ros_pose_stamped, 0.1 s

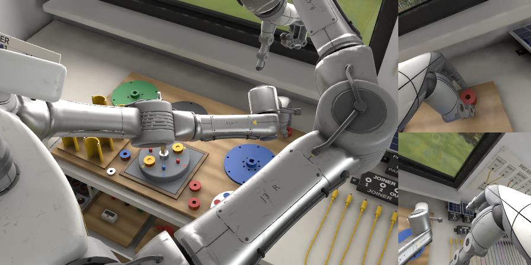R 677 97 473, 0 0 -100, 100 0 0, 71, tips 9 -10 133, 17 108 136, 7 47 81, -11 43 72. L 875 198 43, 17 -20 -97, -81 -59 -2, 21, tips 14 -25 134, 16 -77 136, 6 -46 79, -11 -44 71. Camera 39 -471 1086, 42 56 -72, 80 -60 0
right_pose: {position: {x: 0.6774, y: 0.0967, z: 0.4730}, orientation: {x: -0.707, y: -0.707, z: 0.001, w: 0.000}}
right_gripper: {position: 0.0713}
right_thumb: {thumb_x: 0.0087, thumb_y: -0.0101, thumb_z: 0.1330}
right_index: {index_x: 0.0167, index_y: 0.1077, index_z: 0.1356}
right_middle: {middle_x: 0.0065, middle_y: 0.0469, middle_z: 0.0807}
right_ring: {ring_x: -0.0108, ring_y: 0.0433, ring_z: 0.0717}
left_pose: {position: {x: 0.8747, y: 0.1977, z: 0.0426}, orientation: {x: 0.884, y: -0.449, z: 0.122, w: 0.049}}
left_gripper: {position: 0.0209}
left_thumb: {thumb_x: 0.0143, thumb_y: -0.0245, thumb_z: 0.1340}
left_index: {index_x: 0.0164, index_y: -0.0767, index_z: 0.1355}
left_middle: {middle_x: 0.0065, middle_y: -0.0465, middle_z: 0.0795}
left_ring: {ring_x: -0.0106, ring_y: -0.0439, ring_z: 0.0710}

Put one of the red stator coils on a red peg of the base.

right_pose: {position: {x: 0.6772, y: 0.0967, z: 0.4732}, orientation: {x: -0.707, y: -0.707, z: 0.001, w: 0.000}}
right_gripper: {position: 0.0717}
right_thumb: {thumb_x: 0.0088, thumb_y: -0.0099, thumb_z: 0.1331}
right_index: {index_x: 0.0172, index_y: 0.1123, index_z: 0.1344}
right_middle: {middle_x: 0.0065, middle_y: 0.0469, middle_z: 0.0806}
right_ring: {ring_x: -0.0104, ring_y: 0.0432, ring_z: 0.0722}
left_pose: {position: {x: 0.8763, y: 0.1974, z: 0.0347}, orientation: {x: 0.884, y: -0.449, z: 0.124, w: 0.046}}
left_gripper: {position: 0.0155}
left_thumb: {thumb_x: 0.0153, thumb_y: -0.0285, thumb_z: 0.1340}
left_index: {index_x: 0.0164, index_y: -0.0717, index_z: 0.1355}
left_middle: {middle_x: 0.0064, middle_y: -0.0467, middle_z: 0.0798}
left_ring: {ring_x: -0.0106, ring_y: -0.0436, ring_z: 0.0706}
